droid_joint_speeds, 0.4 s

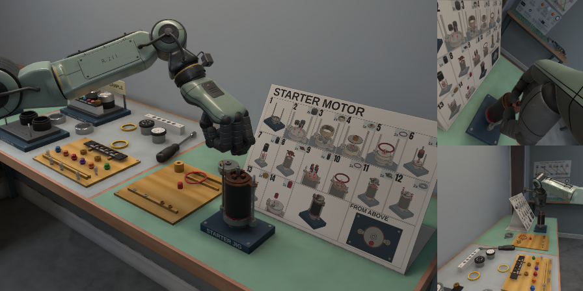R joints -24 22 85 -34 -84 55, 686 150 165, 6 -4 -100, 82 -57 7, 3, tips 22 40 129, 24 73 131, 8 52 89, -14 49 80. Torso joints 829. Base. Camera 764 -689 580, -10 90 -42, 99 11 -1

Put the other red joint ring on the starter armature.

[-0.30, -0.04, -0.15, 0.05, 0.10, 0.13, 0.98, 0.000, 0.000, 0.000, 0.000, 0.000, 0.000, 0.000, 0.000, 0.000, 0.000, 0.000, 0.000, 0.000, 0.000, 0.000, 0.000]
